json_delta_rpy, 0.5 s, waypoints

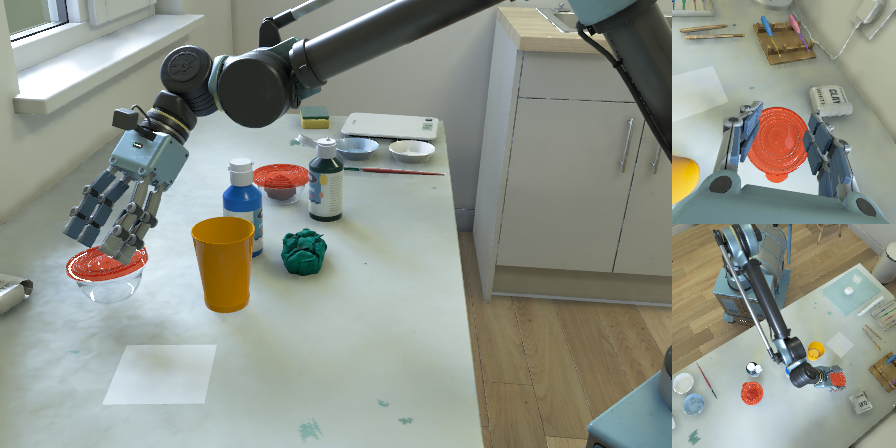R 841 662 88, -17 70 -70, 97 24 0, 68. Camera 11 938 498, 70 -57 -43, -63 -78 2

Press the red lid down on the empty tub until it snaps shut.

{"arm": {"position": {"x": 0.0, "y": 1.4, "z": -10.4}, "rotation": {"roll": -0.5, "pitch": 2.8, "yaw": -0.1}}}
